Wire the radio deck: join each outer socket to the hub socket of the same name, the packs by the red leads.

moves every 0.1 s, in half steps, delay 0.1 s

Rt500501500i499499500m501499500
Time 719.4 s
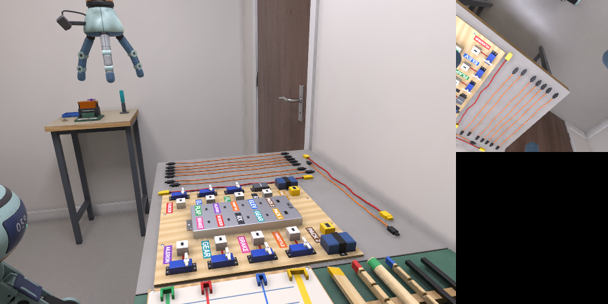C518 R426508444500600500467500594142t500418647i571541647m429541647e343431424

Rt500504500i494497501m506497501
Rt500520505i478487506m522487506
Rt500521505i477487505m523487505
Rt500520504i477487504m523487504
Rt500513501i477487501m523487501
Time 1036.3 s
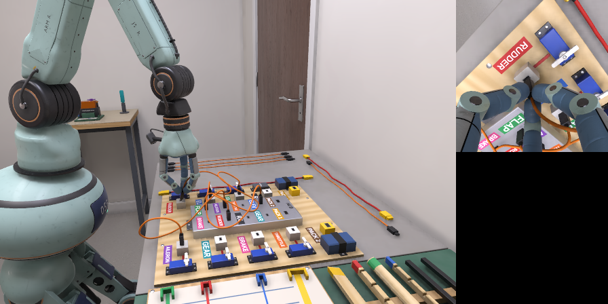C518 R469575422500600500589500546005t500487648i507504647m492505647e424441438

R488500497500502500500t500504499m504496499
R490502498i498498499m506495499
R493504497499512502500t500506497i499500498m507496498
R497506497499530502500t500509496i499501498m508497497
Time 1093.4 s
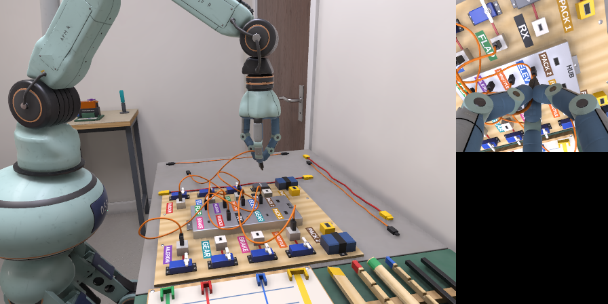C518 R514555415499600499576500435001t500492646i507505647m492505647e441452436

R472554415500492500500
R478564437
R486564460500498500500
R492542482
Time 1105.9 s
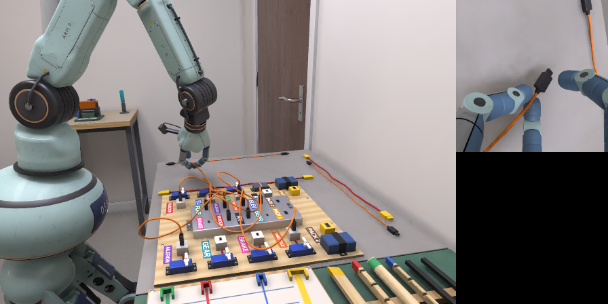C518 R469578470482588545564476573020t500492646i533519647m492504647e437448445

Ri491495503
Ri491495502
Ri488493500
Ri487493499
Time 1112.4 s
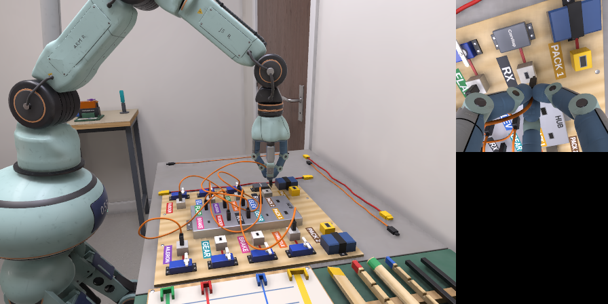C518 R523571430500600500582500443002t500491647i507504647m492504647e452461439

R499498502500486500500
hold
hold
hold
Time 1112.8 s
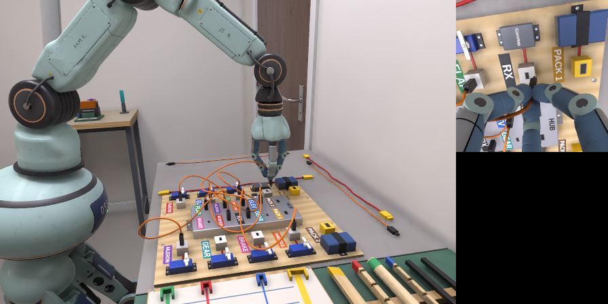C518 R523571430500600500588500453002t500491647i507504647m492504647e451461440

R491508501
R482514501
R486512498
R495508496
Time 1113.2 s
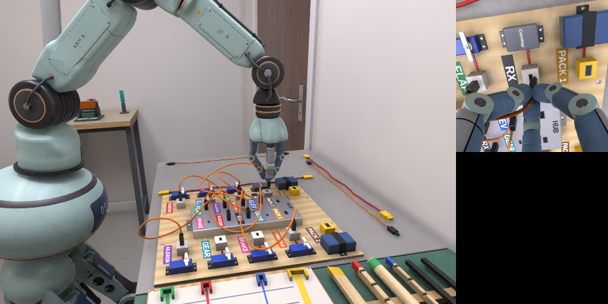C518 R521572430500600500588500453002t500491647i507504647m492504647e451460440

R500508496
R501508498
R499508497
R499508497i499499499
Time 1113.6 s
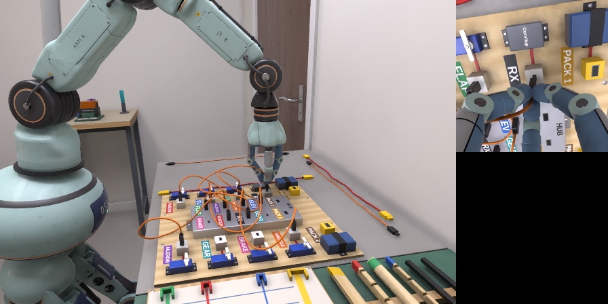C518 R521574430500600500588500452001t500491647i507504647m492504647e451460439

R501508498
Rt500501499
Ri498498499
Rt500502499
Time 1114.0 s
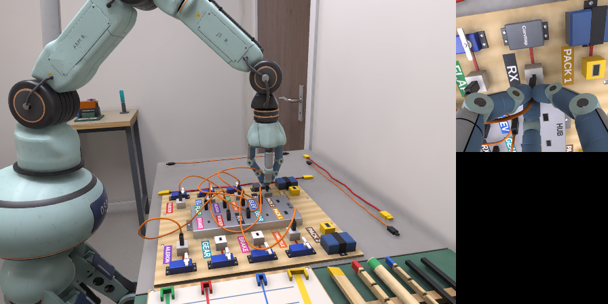C518 R521574429500600500588500453001t500492647i507504646m492504647e452461439

hold
R502504505500502500500i497497499
R505504509500504500500t500503499
R505504509
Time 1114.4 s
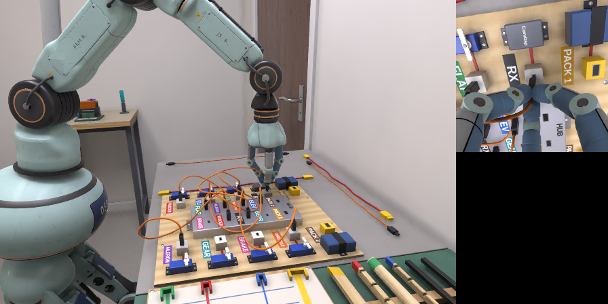C518 R521574430500600500588500452001t500492647i507504646m492504647e452461439

R504506506499506502500t500501500i499500500m502500499
R502508505499522502500
R500508504500532500500t500502500m504500499
R499508502500506500500t500502499
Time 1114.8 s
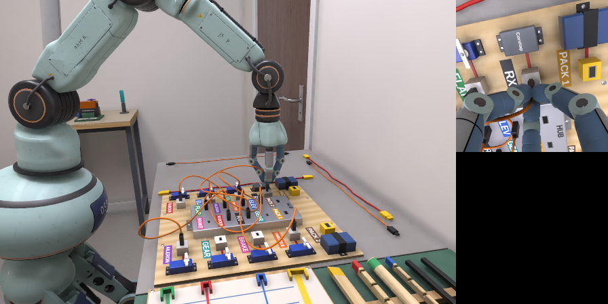C518 R522574431500600500584500445001t500491647i507504647m492504647e452461440

R498510499500474500500t500503499i499500500m505499499
R499512497500456500500t500503498
R501514496500458500500
R501518498502488501500
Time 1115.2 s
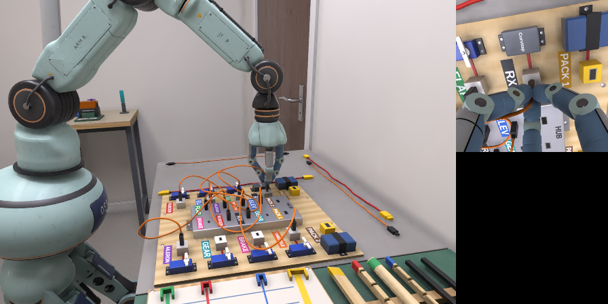C518 R521574431500600500589500455001t500492647i507505647m493504647e452461440

R500520500502518501500t500501500i500499500m501500500
R500524500499522502500
R499528502499514502500i500498500m501500499
R499528502
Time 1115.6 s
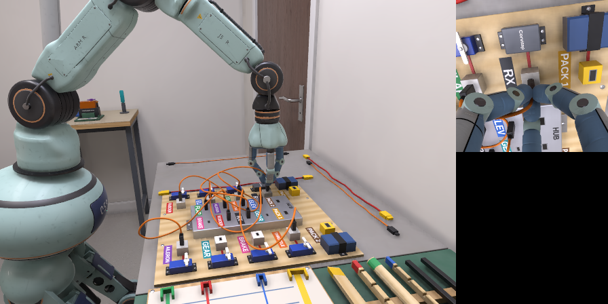C518 R522575430500600500588499453001t500492647i507505646m493504647e453462440

R500524500i500497501
R500522500i500496501m502499500
R500516500
R501506503
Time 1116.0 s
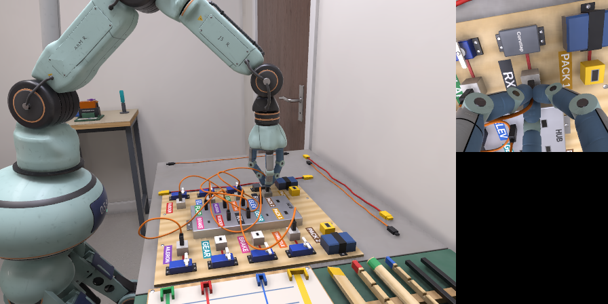C518 R522576430501600500587499451001t500492647i507505646m492504646e453462440

R501496503
R499486502i500500499m501500500
R499478502t500503498m501500500
R500476500500502500500t500502499
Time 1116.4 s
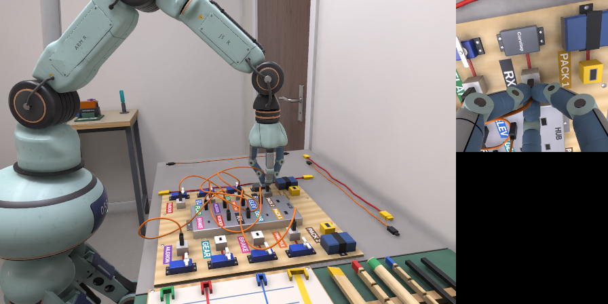C518 R522575431500600500587500451001t500491648i508503648m492504647e452461440

R500480500t500501499
R500488500i499500500m501499499
R502492501
hold
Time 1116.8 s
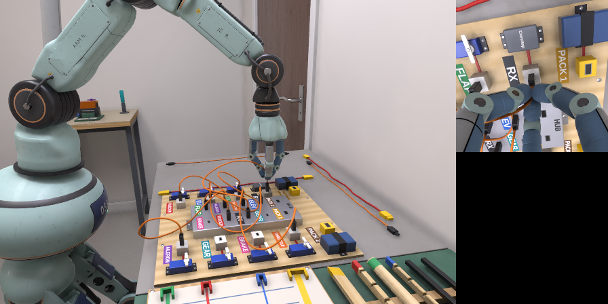C518 R521571431500600500587500450002t500491647i508504646m492505648e451460440

hold
hold
hold
R498502499
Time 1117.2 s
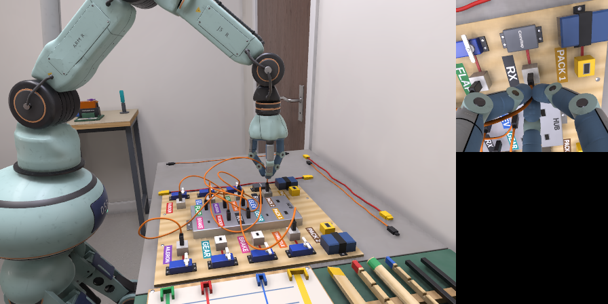C518 R522570431500600500587500450002t500491647i507504647m492505647e451460440

hold
hold
hold
Rt500490500i510505500m491505500
Rt500486498
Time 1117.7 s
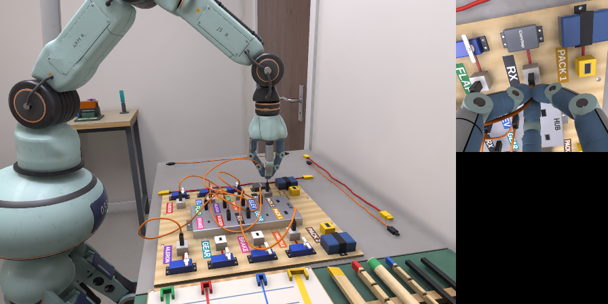C518 R521570431500600500587500450002t500491647i507504647m492505647e451460440

Rt500479503i513507502m487507502
R500502500t500475503i516509503m485509503
Rt500472502i516510502m484509502
Rt500475499i516509501m485509501
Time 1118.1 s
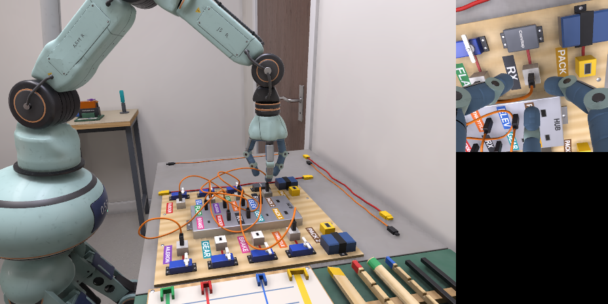C518 R521571431500600500587500450042t500466649i523513649m477513649e451460440

Rt500477497i516509500m485509500
Ri516509499m485509499
Ri516510498m485509498
Ri514509497m485509497
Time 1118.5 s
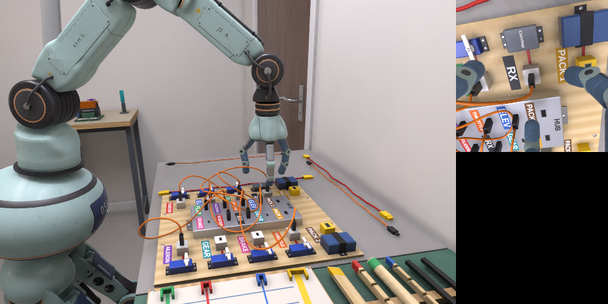C518 R521571431500600500587500450087t500440647i541523649m460523649e451460440

Ri510506498
hold
R500496500
R500472500
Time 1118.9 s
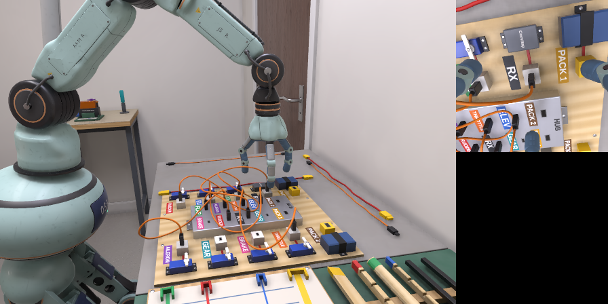C518 R521571431500600500587500450106t500438646i553531647m448531647e451460440

R500444500
R500418500
R501400498
R503392499
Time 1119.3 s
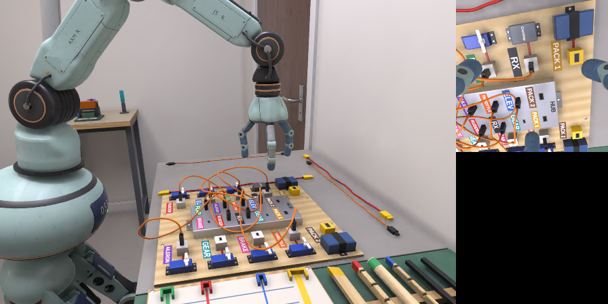C518 R521557431500600500587500450107t500438646i553531647m447531647e446455440

R502394501
R500418500
R500446500
R502470501
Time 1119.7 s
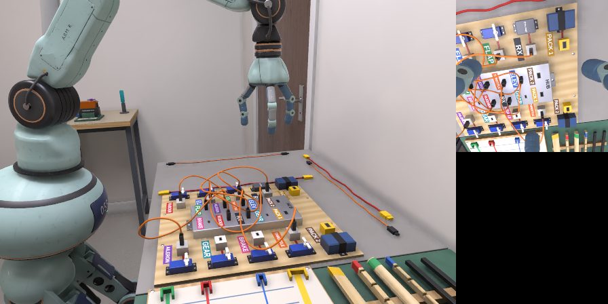C518 R521537431500600500587500450107t500438646i553531647m447531647e440450441

hold
hold
hold
R478508523500494500500t500510500i495497500m505497500
R452514550500486500500t500516500i490494500m510494500
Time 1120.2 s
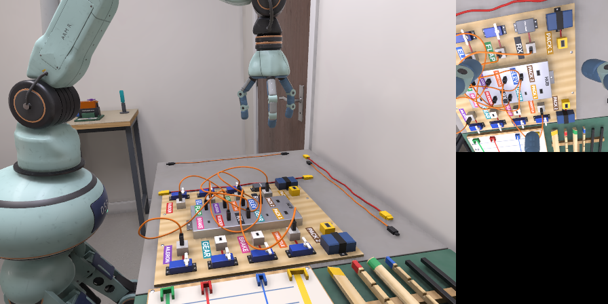C518 R522534431500600500587500450107t500438646i553531647m447531647e439449441

R435516566500482500500t500514500i489494500m511494500
R426518576502480501500t500506500i490494500m510494500
R426520578501480503500t500501500i490494500m510494500
R426520578501478503500t500501500i490494500m510494500
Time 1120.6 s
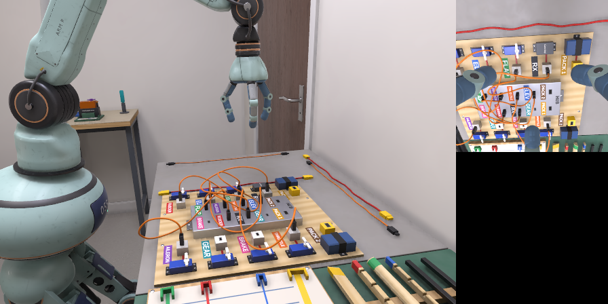C518 R509538444500600500592500461081t500453646i543525647m457525646e429443446

R426520578501478503500t500510500i496498500m504497500
R426524578502480501500i496498500m504497500
R426528578502480501500t500504500i494496499m506496499
R429532575501480503500t500514496i477487493m522487493
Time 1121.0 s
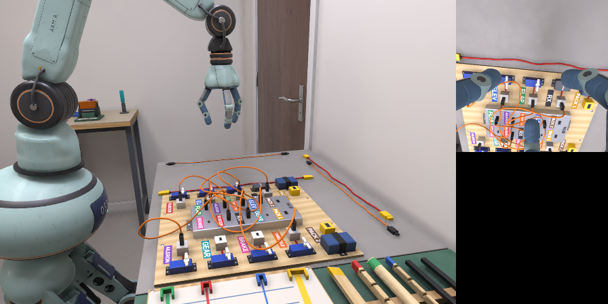C518 R492543461499600500597501476065t500460647i535520647m465520647e418438450

R429538575501480503500t500506499i493496499m507496499
R430542571501480503500t500500501i504502501m496503501
R430546573502482501500t500494502
R430548573502482501500m492505502
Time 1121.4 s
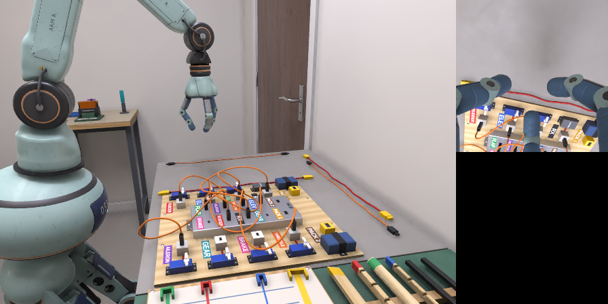C518 R476551477498600499600502491043t500467645i524514645m476514645e413436453

R433548570501482503500
R434550568501482503500
R435556564502482501500
R440562562504482501500
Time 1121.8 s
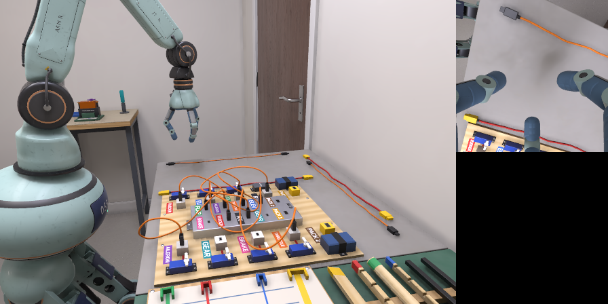C518 R461562492498600499600502505058t500463647i532518646m468519647e414437458

R455560547503488503500
R471554529502492501500
R486532514
R496510505
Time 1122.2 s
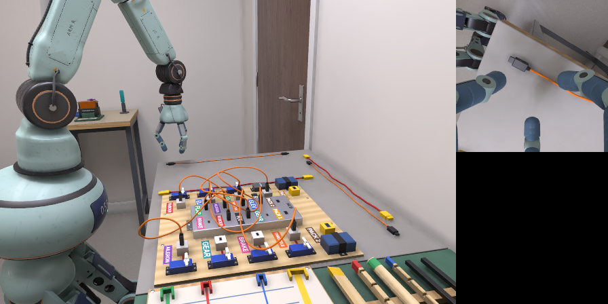C518 R451575502498600499599503515058t500463647i532518646m468519647e419441467

hold
hold
hold
hold
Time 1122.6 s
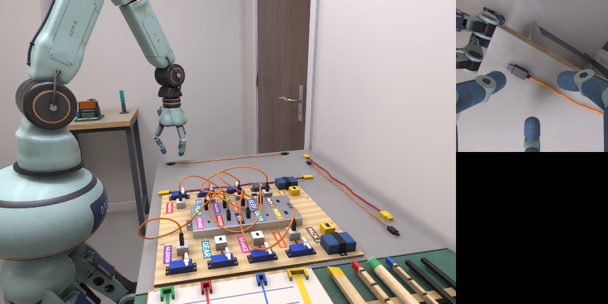C518 R450576503498600500599502515058t500463647i532518646m468519647e420442468

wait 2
Ri490494502m510494502
Ri491495503
Ri490494502m511494502
Ri487493499m513492499
Ri487493498m512493498
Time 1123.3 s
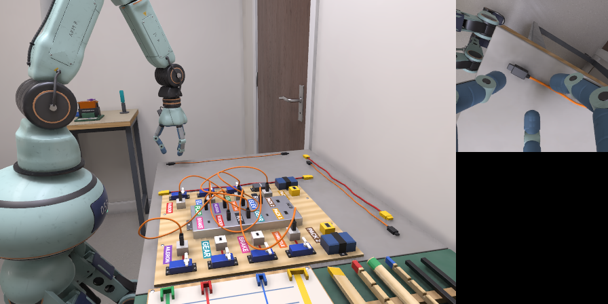C518 R450576503498600500599502515046t500463647i524514649m476514649e420442468

hold
hold
Ri498499499
hold
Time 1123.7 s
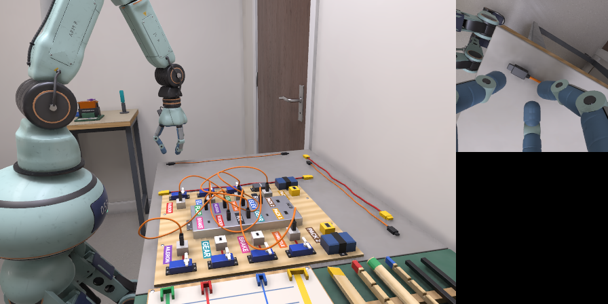C518 R450576503498600500599502515028t500463646i512507647m488507647e420442468

hold
R501518498
R501536498501498498500
R501540498500498496500
R501532498
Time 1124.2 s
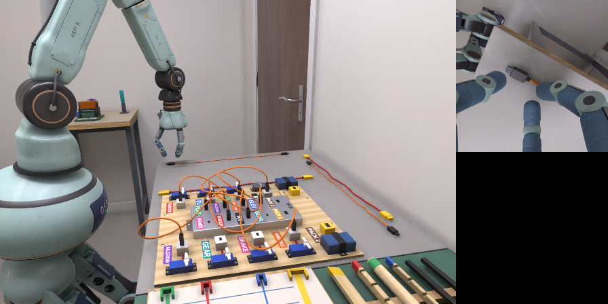C518 R451580503498600500599502516027t500463646i512507646m488507647e422443470

R499526497
R498520499
R500512500
hold
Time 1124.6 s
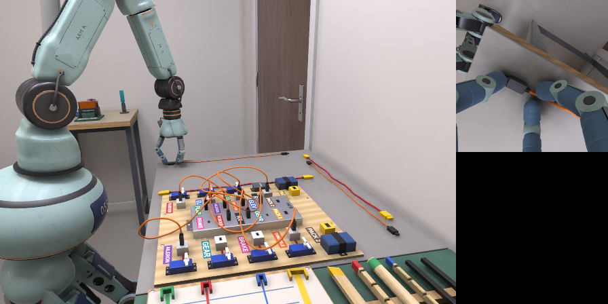C518 R451586502500600500599500516027t500463646i512507646m488507647e426446473

hold
Rt500501500i495497500m506497500
Rm510495500
Rt500502500
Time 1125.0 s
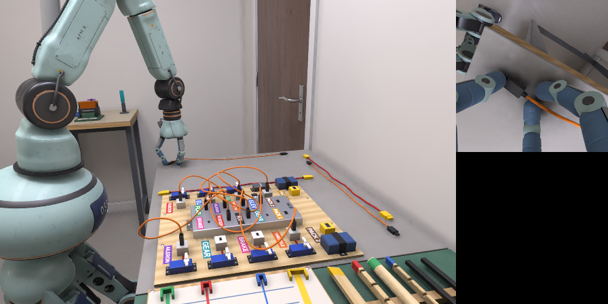C518 R451586502500600500599500516025t500462647i510506647m490506647e426446474

Rt500502500i498499500m510494499
Rm508495498
Rm505497497
Rm498501498
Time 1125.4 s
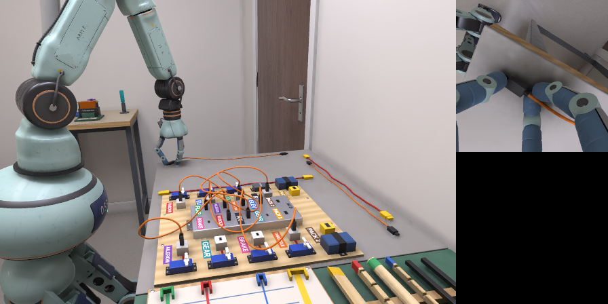C518 R451586502500600500599500516017t500463647i509504647m498501647e426446473

Rt500500499m492505500
Rm497503499
Rt500498500i498499499m499502500
Ri497499499
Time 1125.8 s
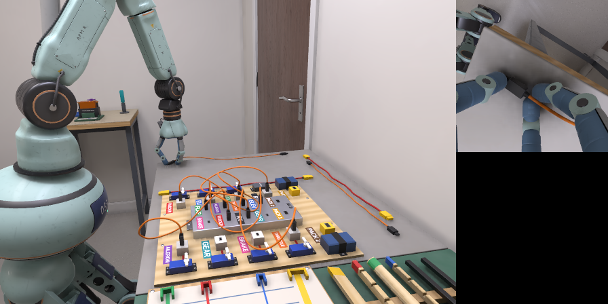C518 R451586503500600500599500516020t500463646i508504647m492504646e426446474

Ri497498499
R499500497499500502500i497498499
R503490499498498510500m501501500
R506478500494496519500i499500499
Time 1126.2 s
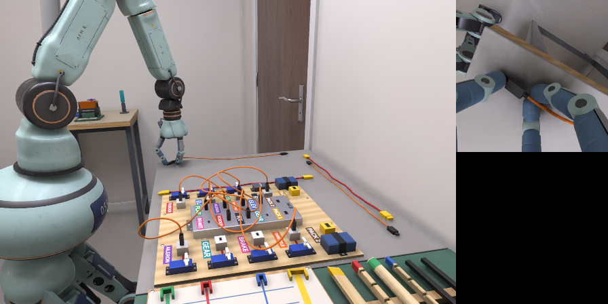C518 R451586502498600500599502517020t500462646i506503647m492504647e426446473

R508472501491494539500i500501500
R510472502488492556500m501500500
R511474504490490556500
R509480504492492546500
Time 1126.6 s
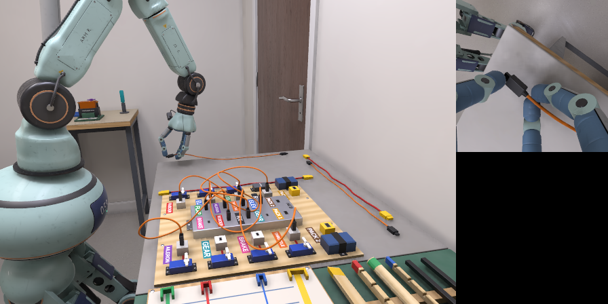C518 R452580503468594492592533520021t500462646i507504647m492504647e432450474

R504488501495496528500
hold
hold
hold
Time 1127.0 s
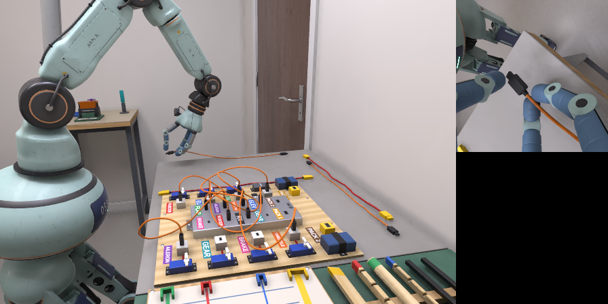C518 R452577503453587488585549522021t500462646i507504647m492504647e438456476

hold
hold
hold
hold
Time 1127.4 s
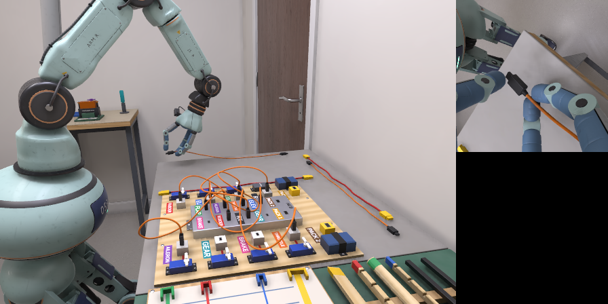C518 R452578503453587488585548522021t500462646i507504647m492504647e438456476

Rt500518501
Rt500512504
Rt500514503
Rt500518499
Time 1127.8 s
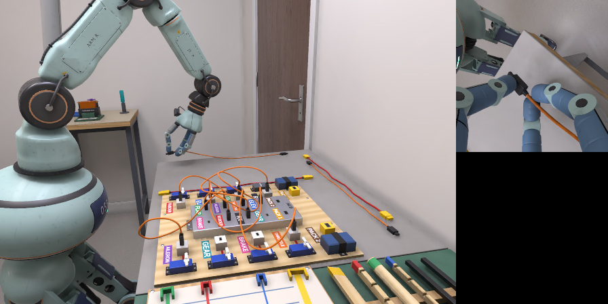C518 R452578503453587488585548522012t500474649i507504647m492504647e438456476

Rt500517497
hold
Rt500506498
Rt500506498i500499500
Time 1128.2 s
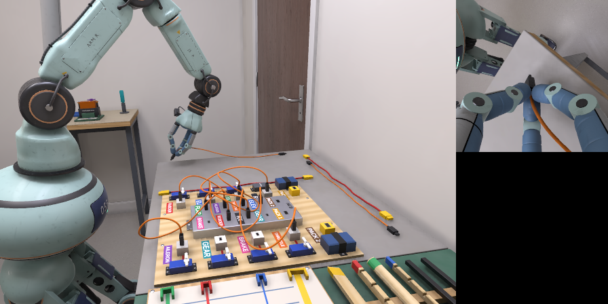C518 R452578503453587488585548522002t500490647i507505647m492504647e438456476

Rt500507497
Rt500508497
Rt500507496i500498499
Ri500496499m501499499
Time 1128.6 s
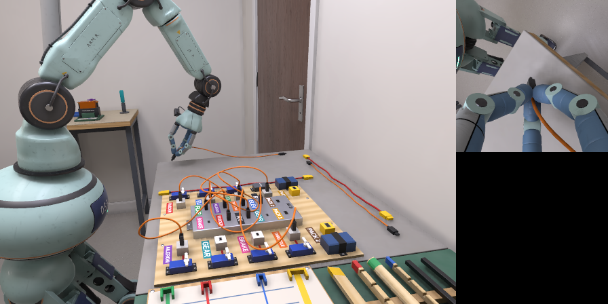C518 R452578503453587488585548522001t500492647i507506647m493505647e438456476

R500500500501500496500t500506495i500495498m501498498
R496498499505500478500t500505495i500493498m502498498
R490496498509500456500i500492498m502497498
R486494497514500439500i500491499m503498499
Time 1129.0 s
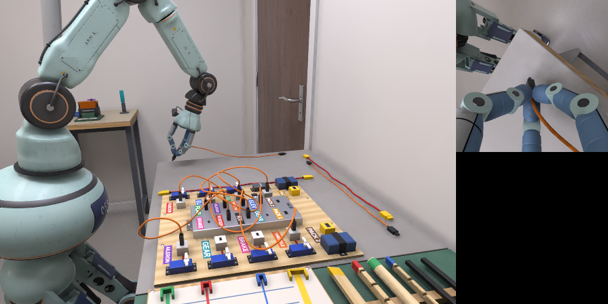C518 R452578503463593490590538523001t500491646i507504646m492504646e436453475

R488496497516500438500t500507497
R492508499513500458500t500509498i499493500m504500500
R496520500504500480500
R500520500496500488500t500503500i500502500m500501500
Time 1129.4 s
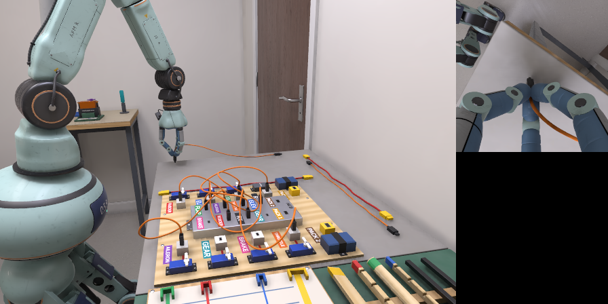C518 R450579502499600500597501524001t500490647i507503647m493503647e421442469

R500514500492498488500t500504498
Rt500505497i500501498
R499508497497500497500
R501502498t500504497i499497498m499498500
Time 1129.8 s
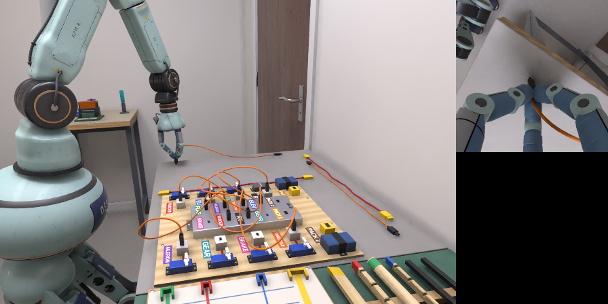C518 R451581502506600496597495525001t500493647i507506646m493506646e421443471

R501494498t500503498i499496499m499496500
R501486498i498494499m499495500
R501478498t500503498i497493500m500495500
R500484500t500503499i497493500m502496500
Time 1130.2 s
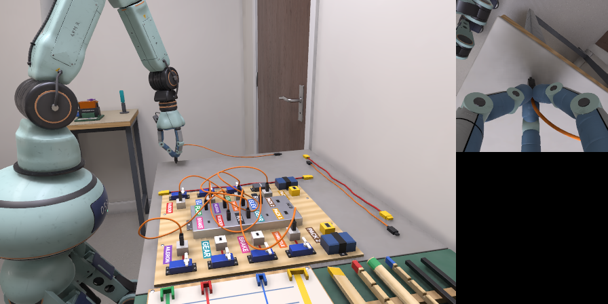C518 R451579502507600496597495525001t500492646i507504646m492503647e419442470

Rm503499500
Rt500507498i496496500m502502500
Rt500504498i496499498
Rt500503498i496501497m501503499
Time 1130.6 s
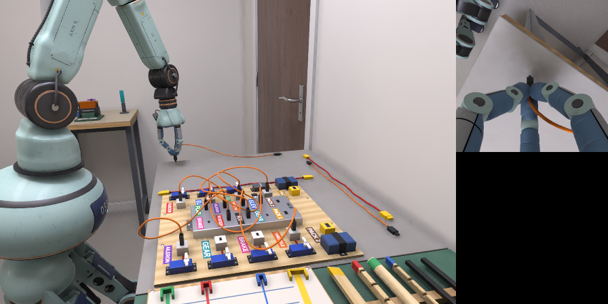C518 R451577502506600496597495525001t500490648i507502648m492502648e418441469

Ri498502497
Rt500502499i499501498
Ri500500499
Rt500502500
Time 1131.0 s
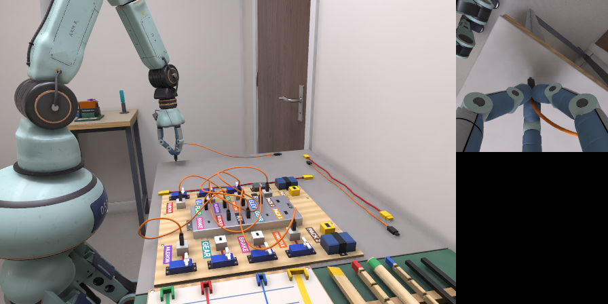C518 R451577502506600496597495525001t500491647i507505647m492505647e418441469

hold
Rt500501500
hold
R501488496
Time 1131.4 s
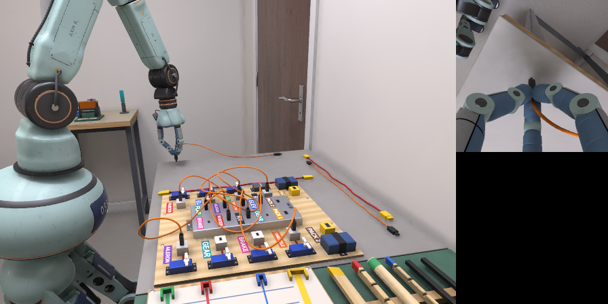C518 R451577502506600496597495525001t500492647i507505647m492505647e418441469

R504462489500502500500
R510438476500504500500
R515420458502508501500
R522420440502510501500
